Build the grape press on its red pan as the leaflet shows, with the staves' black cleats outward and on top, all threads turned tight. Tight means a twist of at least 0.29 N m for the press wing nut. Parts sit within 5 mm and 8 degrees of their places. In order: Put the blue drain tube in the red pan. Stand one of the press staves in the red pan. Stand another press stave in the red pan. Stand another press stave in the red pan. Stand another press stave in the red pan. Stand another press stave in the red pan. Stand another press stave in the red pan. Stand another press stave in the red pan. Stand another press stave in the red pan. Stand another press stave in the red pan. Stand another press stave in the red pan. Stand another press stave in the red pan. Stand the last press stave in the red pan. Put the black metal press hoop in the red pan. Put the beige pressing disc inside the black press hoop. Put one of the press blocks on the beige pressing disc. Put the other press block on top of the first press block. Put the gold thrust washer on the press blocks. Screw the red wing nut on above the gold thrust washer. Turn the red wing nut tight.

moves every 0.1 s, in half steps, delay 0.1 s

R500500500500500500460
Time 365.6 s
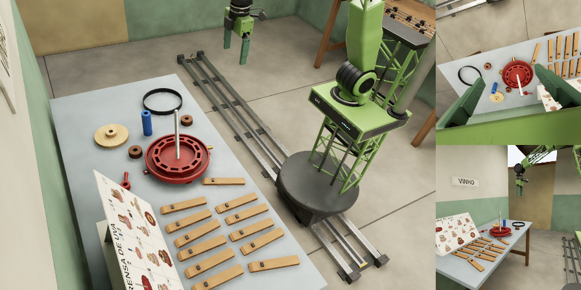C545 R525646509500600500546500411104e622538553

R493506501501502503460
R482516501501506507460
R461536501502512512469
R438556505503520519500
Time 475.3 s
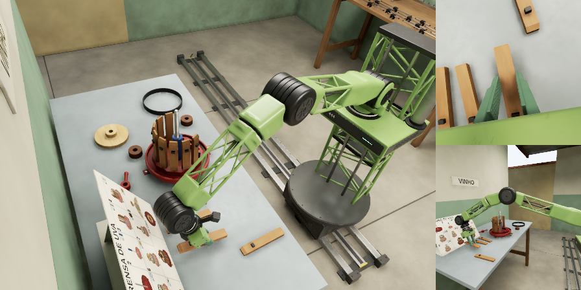C545 R512748391541589518542498409029e563640448

R497478563481510530500
R495480571477510533500
R496476578476510535500
R497474583477512537500
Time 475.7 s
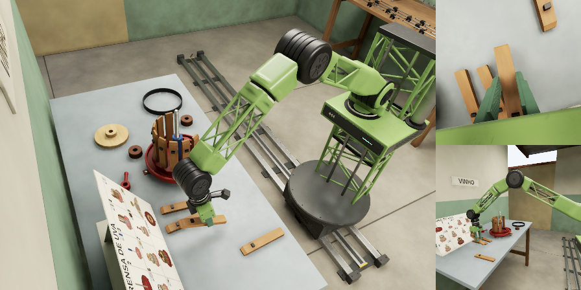C545 R511743404521598501537493407029e570612461

R497474583477512537500
R498474581479512538500
R495476579482512536500
R496476573483512534500
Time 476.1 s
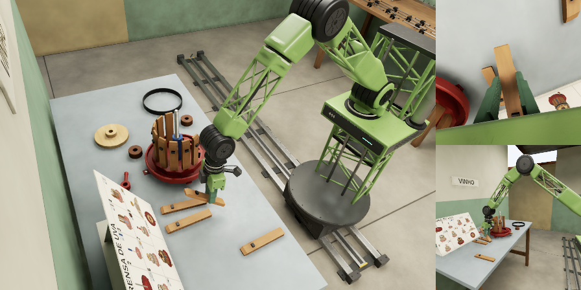C545 R510738422493598483532486406029e578589478

R495478566487512532500
R496482553493510526500
R497488542498508520500
R498490536497508517500
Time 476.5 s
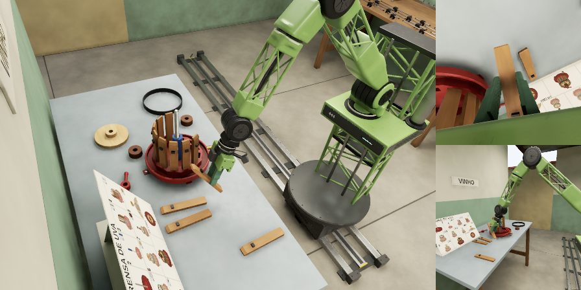C545 R510733436469592475527484405029e583579487

R499488534497508517500
R499490534496506516500
R497488542496508519500
R496480564501516528500
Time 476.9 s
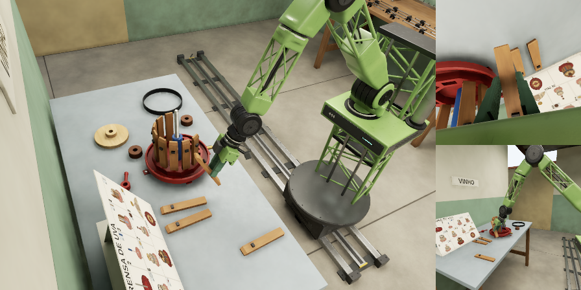C545 R509731444456586476524485404029e585575490

R493472586505522540500
R487470598509526546500
R477470602510530547500
R464480592511528543500
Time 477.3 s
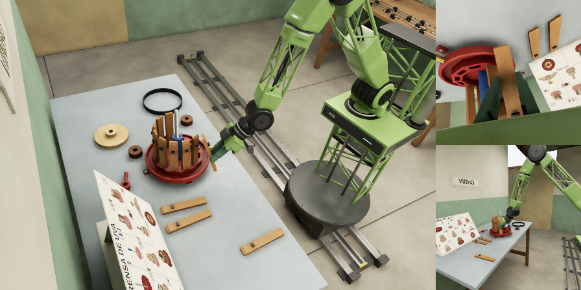C545 R507725461432572485513492401029e587572493

R455496576510524535500
R458512550506518522500
R470516525503510511500
R483512509
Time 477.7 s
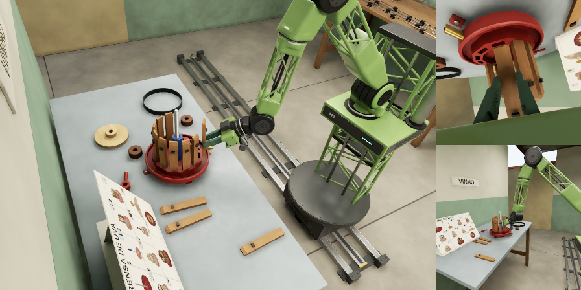C545 R499723477415553502497499400029e580578492

hold
hold
hold
hold
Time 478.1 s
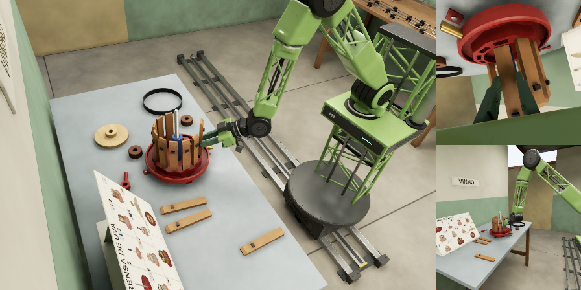C545 R497725478414552504495500400029e578581492

R497502501
R496506500
R493508501
R494508499
R497510501
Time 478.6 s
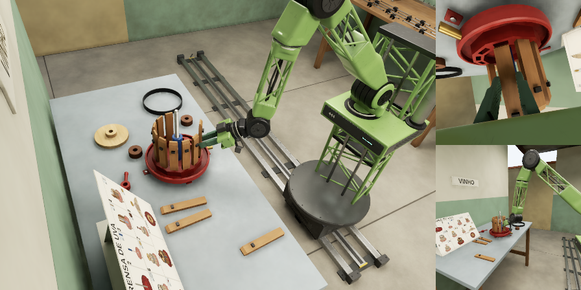C545 R496726478414552504495500400029e577582491

R500512500
R500512500
R500510500
R500512500
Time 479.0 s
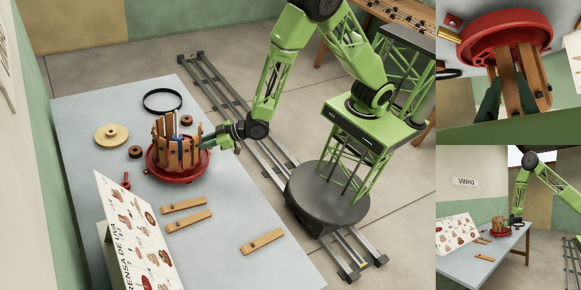C545 R496728478414552504495500400029e575584491

R500512500
R500512500
R500510500
R500510500
